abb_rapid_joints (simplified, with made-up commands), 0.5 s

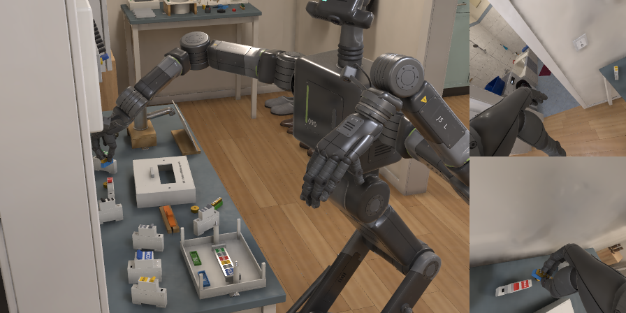R joints 98 63 -111 91 -125 76 -85, 516 -472 132, -2 0 -100, 53 -85 -1, 3, tips 14 37 124, 22 55 124, 7 55 124, -10 43 56, -22 42 51. L joints 96 75 -46 97 83 -103 19, 408 443 447, 0 0 -100, -100 0 0, 96, tips 15 12 123, 21 -106 124, 4 -106 125, -13 -107 122, -28 -104 102. Torso joints 315. Base. Camera 1054 1176 991, -46 -76 -45, -86 51 1
T_ROB_R: MoveAbsJ [98.0,63.0,-111.0,91.0,-125.0,75.7,-85.3], v10, fine, tool0;
T_ROB_R: g_MoveTo 3.4;
T_ROB_R: Set_thumb [13.7,36.8,123.8];
T_ROB_R: Set_index [22.3,54.9,124.1];
T_ROB_R: Set_middle [7.2,55.4,124.2];
T_ROB_R: Set_ring [-10.1,43.3,55.7];
T_ROB_R: Set_little [-22.1,42.0,50.8];
T_ROB_L: MoveAbsJ [95.9,74.6,-45.9,97.3,83.4,-103.4,18.9], v10, fine, tool0;
T_ROB_L: g_MoveTo 96.0;
T_ROB_L: Set_thumb [15.0,12.0,123.1];
T_ROB_L: Set_index [21.1,-105.7,124.2];
T_ROB_L: Set_middle [4.0,-106.2,125.3];
T_ROB_L: Set_ring [-12.5,-106.9,121.5];
T_ROB_L: Set_little [-28.1,-104.4,102.2];
Set_torso [315.0];
Set_base [0.0,0.0,0.0];

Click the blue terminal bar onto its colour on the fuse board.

T_ROB_R: MoveAbsJ [99.2,54.9,-110.6,106.9,-126.9,83.2,-76.2], v300, fine, tool0;
T_ROB_R: g_MoveTo 0.0;
T_ROB_R: Set_thumb [18.0,61.3,113.5];
T_ROB_R: Set_index [21.6,44.4,119.8];
T_ROB_R: Set_middle [5.5,45.4,119.2];
T_ROB_R: Set_ring [-10.4,42.7,55.8];
T_ROB_R: Set_little [-21.4,41.2,50.6];
T_ROB_L: MoveAbsJ [95.6,74.8,-46.0,97.5,83.5,-103.2,18.9], v10, fine, tool0;
Set_torso [316.3];
Set_base [-0.3,0.0,0.0];
